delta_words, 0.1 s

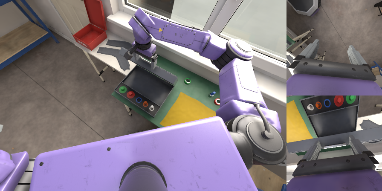R 10 448 390, 7 99 10, -82 0 57, 92. L -588 415 42, 0 100 0, -98 0 -20, 94. Base. Head -11 66. Camera 762, 0 91 41, 100 0 0

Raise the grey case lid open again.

R right 0 close 30 B500500500
